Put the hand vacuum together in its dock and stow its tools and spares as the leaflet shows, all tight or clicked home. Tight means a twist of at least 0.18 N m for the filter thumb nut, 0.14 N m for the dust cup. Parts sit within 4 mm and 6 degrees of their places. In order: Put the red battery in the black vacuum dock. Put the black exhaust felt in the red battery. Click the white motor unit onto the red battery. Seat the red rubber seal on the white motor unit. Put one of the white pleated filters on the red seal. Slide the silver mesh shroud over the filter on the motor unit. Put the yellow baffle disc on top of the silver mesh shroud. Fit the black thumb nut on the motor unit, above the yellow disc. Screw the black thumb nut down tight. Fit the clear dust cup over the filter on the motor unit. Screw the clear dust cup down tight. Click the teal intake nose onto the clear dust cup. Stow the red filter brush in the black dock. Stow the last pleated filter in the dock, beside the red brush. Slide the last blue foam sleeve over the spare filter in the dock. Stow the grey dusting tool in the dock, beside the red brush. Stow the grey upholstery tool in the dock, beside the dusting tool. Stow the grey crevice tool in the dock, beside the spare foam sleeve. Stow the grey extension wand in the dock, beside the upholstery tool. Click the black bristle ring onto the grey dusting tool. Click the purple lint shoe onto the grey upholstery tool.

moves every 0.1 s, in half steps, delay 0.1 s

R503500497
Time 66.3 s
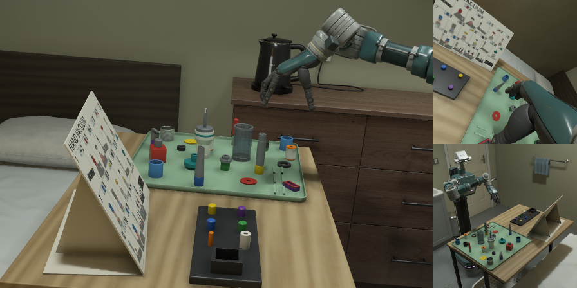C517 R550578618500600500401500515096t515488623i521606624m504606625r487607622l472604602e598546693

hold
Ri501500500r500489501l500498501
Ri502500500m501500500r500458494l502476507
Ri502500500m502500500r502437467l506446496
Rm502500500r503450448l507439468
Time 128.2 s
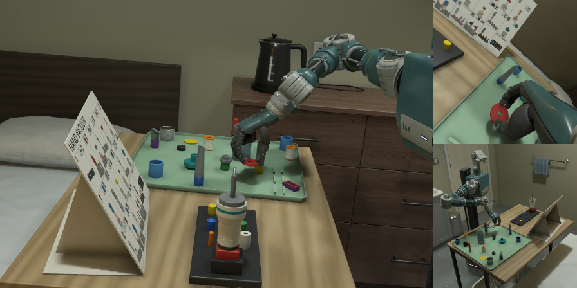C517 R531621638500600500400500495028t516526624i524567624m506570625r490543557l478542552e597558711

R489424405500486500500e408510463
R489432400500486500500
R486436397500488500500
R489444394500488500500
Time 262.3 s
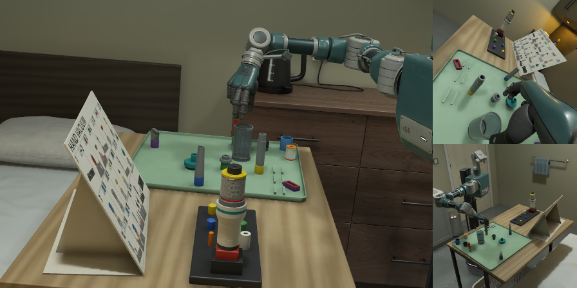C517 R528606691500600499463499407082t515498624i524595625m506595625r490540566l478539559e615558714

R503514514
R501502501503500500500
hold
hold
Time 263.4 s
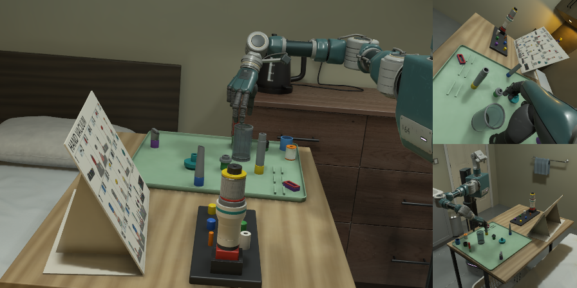C517 R528608692500600500464500407082t515498624i524595625m506595625r490540566l478539559e615558714

R503522497t500504500i500495500m500497500
R504544496t500507500i500493500m500495500
R503550497i500493500m500495500
R501538499t500506500i500493500m500495500
R501526499t500506500i500493500m500495500
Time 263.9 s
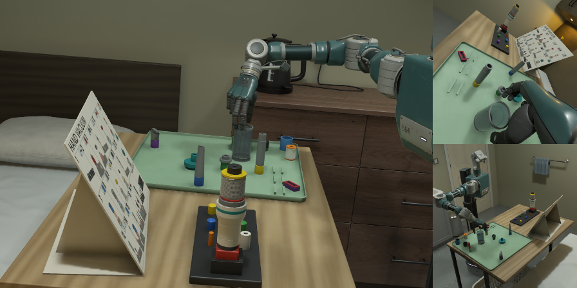C517 R528614692500600500464500407071t515504624i524589625m506591625r490540566l478539559e615558714

R503518497t500506500i500494500m500495500
Rt500505500i500494500m500495500
Rt500505500i500495500m500495500
R501500499t500505500i500495500m500495500
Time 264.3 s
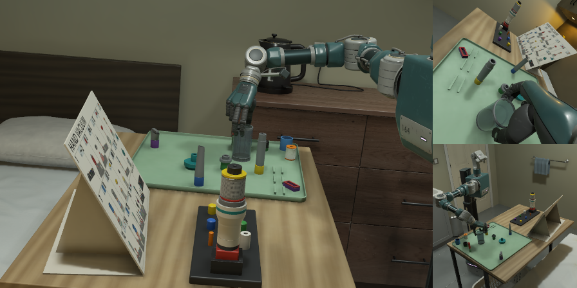C517 R528619692500600500464500407058t515510624i524581625m506585625r490540566l478539559e614558714

Rt501500500i499500500m500495500
Rm500495500
Rt500499500m500495500
Rt500506500i500498500m500499499
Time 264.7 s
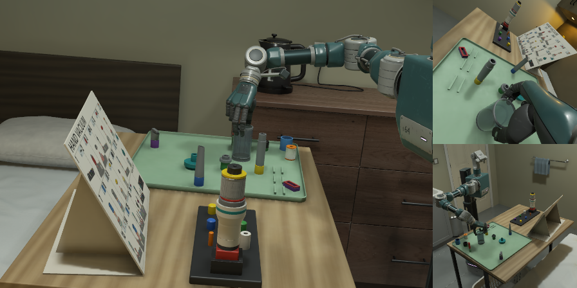C517 R528619692500600500464500407055t515510624i523580625m506579625r490540566l478539559e614558714

Rt500514499i500494500m500497499r500500498l501500498
Rt501520498i500492499m500494498r500500497
R503498497i499491499m500492498l501500497
Rt501518498i499490499m500491498r500500497
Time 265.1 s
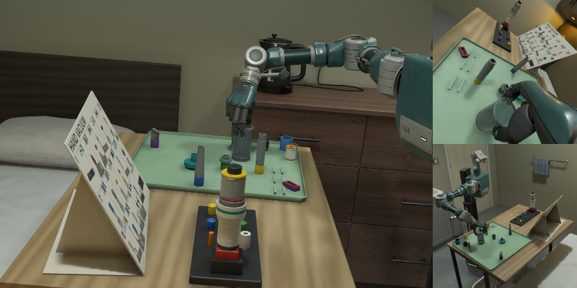C517 R528619692500600500464500407051t515513624i524580625m506579625r490540564l479539557e614558714

Rr500500497l500500498
Rl500500498
R501482496500498500500r500500497l500501498
R501450493500492500500
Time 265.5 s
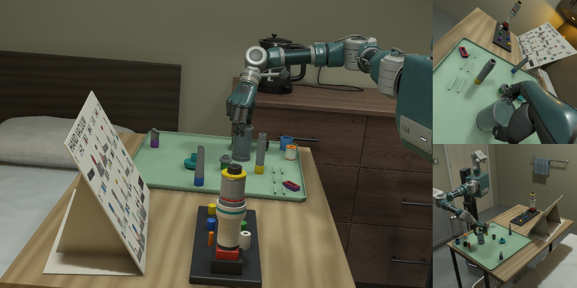C517 R528619692500600500464500407051t515513624i524579625m506579625r491540561l479539555e614558714

R500416483499488501500r500501497l500501498
R500396472500484500500
R498390456500484500500
R495394442500482500500r499501499l500501498
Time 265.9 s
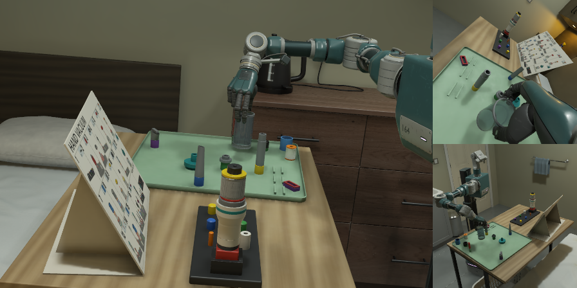C517 R528602688500600500472500404051t515513624i524579625m506579625r491541558l479541552e612558713

R495402428500482500500
R493410418499482499500
R495420408499482499500r500501499
R495428402500482500500
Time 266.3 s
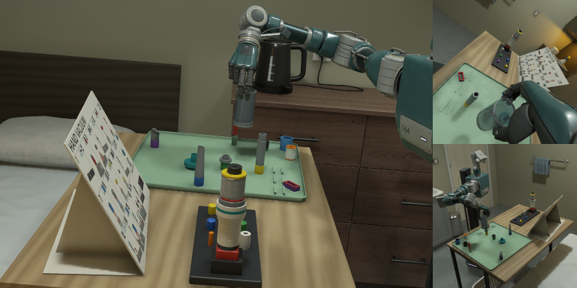C517 R527583674500600500484500401051t515513624i524579625m506579625r490542557l478542551e602557712

R495434397500482500500
R493440393500484500500
R493448390499484499500e429484473
R494452388500482500500e430476468
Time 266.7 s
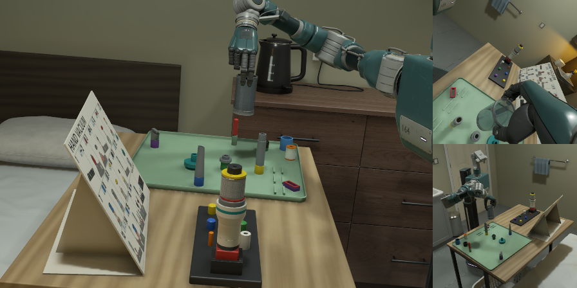C517 R525572657500600500495500400051t515513624i524579625m506579625r490542556l478542551e592556709

R494456386499482501500e425476463
R496460384499482501500e425478457
R494466383499482499500e423476450
R494468383500482500500
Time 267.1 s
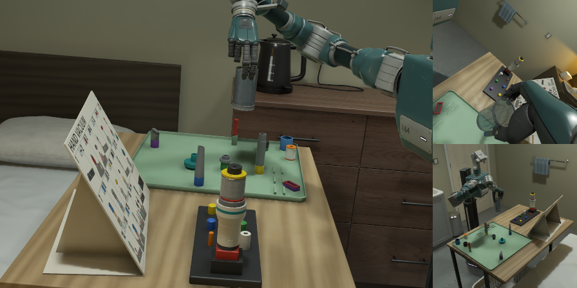C517 R524563634500600500507500400051t515513624i524579625m506579625r490542556l478542551e576551701

R493472381500482500500
R493474381499484501500
R493478381499484501500
R494482380499482501500e437476422
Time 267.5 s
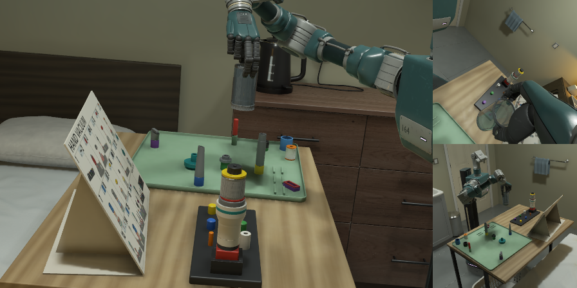C517 R522557608500600501520501402051t515513624i524579625m506579625r490542556l478542551e557545685

R494484380499482501500e440472413
R494484380500482500500e445478410
R494488380500484500500e448482402
R494490380499482501500e455482397
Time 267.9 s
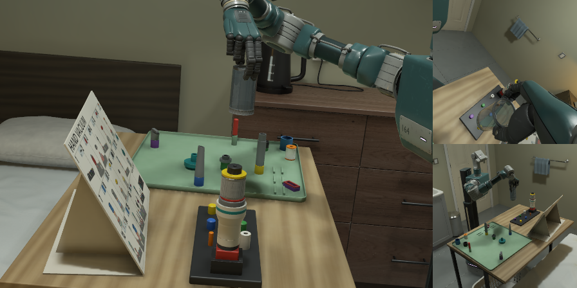C517 R520554584500600501533501405051t515513624i524579625m506579625r490542556l478542551e546540666

R494494380499482501500e462484393
R496494378499482501500e468486387
R494498377500484500500e476490384
R493500378500484500500e483490377
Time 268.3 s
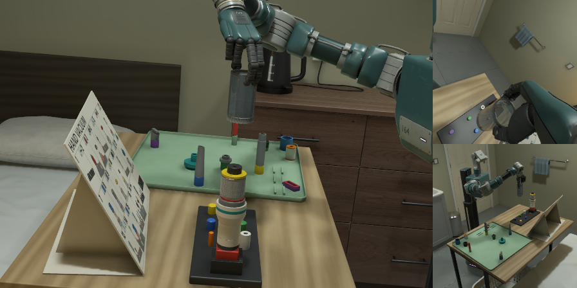C517 R519553564500600500543500410051t515513624i524579625m506579625r490542556l478542551e540537649

R494504380499482501500e491488371
R496506381499482501500
R496510381499482501500
R494514386499484501500
